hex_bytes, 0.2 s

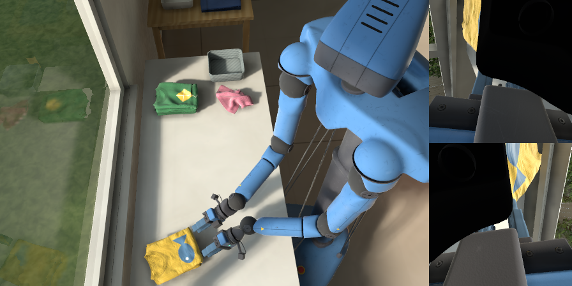R -151 1602 641, -79 52 -32, -48 -85 -19, 24. L -106 1602 531, -79 52 -32, 48 85 19, 24. Base. Camera 1676, -4 83 56, 100 5 0

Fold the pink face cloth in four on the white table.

8098257498617FF800B487F77DC74F7A77FC7F7B49800800800
